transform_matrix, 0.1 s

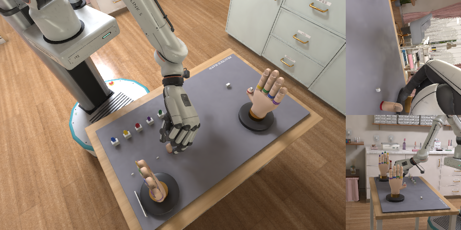R 686 -97 787, -9 -67 -74, 99 -15 2, 20, tips 22 38 177, 22 96 178, 9 62 105, -14 57 93, -30 55 85. Base. Camera 885 -257 1373, -38 37 -85, 79 61 -8
matrix: 0.126 0.988 -0.088 0.686 0.729 -0.153 -0.667 -0.097 -0.673 0.020 -0.740 0.787; gripper: 0.020; thumb: 0.022 0.038 0.177; index: 0.022 0.096 0.178; middle: 0.009 0.062 0.105; ring: -0.014 0.057 0.093; little: -0.030 0.055 0.085
base: 0.000 0.000 0.000

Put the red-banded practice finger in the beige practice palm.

matrix: 0.124 0.989 -0.087 0.686 0.728 -0.150 -0.669 -0.096 -0.674 0.020 -0.738 0.773; gripper: 0.015; thumb: 0.021 0.041 0.177; index: 0.021 0.091 0.178; middle: 0.009 0.063 0.105; little: -0.030 0.055 0.084
